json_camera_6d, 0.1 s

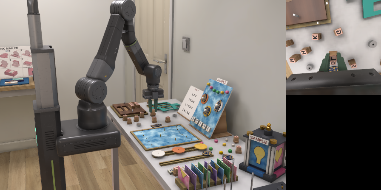R 58 84 1803, 1 96 28, 96 -9 28, 19. Base. Camera 653, -1 -96 -28
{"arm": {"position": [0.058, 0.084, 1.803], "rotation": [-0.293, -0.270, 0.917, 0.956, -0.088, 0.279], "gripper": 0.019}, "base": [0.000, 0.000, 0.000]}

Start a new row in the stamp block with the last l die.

{"arm": {"position": [0.042, 0.056, 1.808], "rotation": [-0.301, -0.268, 0.915, 0.954, -0.089, 0.288], "gripper": 0.000}, "base": [0.000, 0.000, 0.000]}
